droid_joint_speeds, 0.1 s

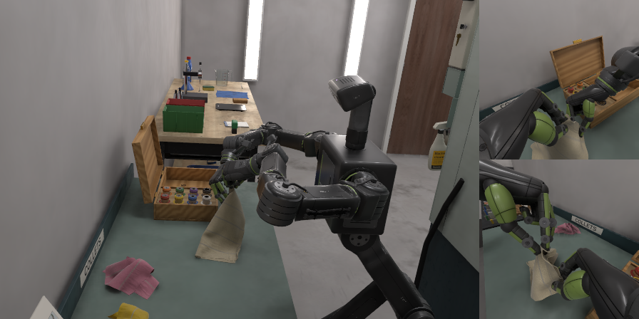R joints 77 57 -76 117 -82 49 -149, 410 -76 129, -33 46 -83, 82 58 -1, 0, tips 14 38 125, 25 48 125, 6 50 126, -10 43 56, -22 42 51. L joints 101 33 -86 131 -128 70 -74, 406 -39 211, 9 -46 -88, -97 16 -19, 0, tips 15 -32 124, 23 -46 124, 7 -46 125, -10 -43 56, -22 -41 51. Torso joints 397. Base. Camera 484 1286 792, -7 -93 -35, -100 5 7

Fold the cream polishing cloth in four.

[0.28, 0.13, 0.17, 0.18, -0.08, 0.21, 0.21, 1.00, 0.000, 0.000, 0.000, 0.000, 0.000, 0.000, 0.000, 0.000, 0.000, 0.000, 0.000, 0.000, 0.000, 0.000, 0.000, 0.24, -0.03, 0.15, -0.15, 0.39, 0.02, -0.33, 1.00, 0.000, 0.000, 0.000, 0.000, 0.000, 0.000, 0.000, 0.000, 0.000, 0.000, 0.000, 0.000, 0.000, 0.000, 0.000, 0.000, 0.000, 0.000, 0.00]
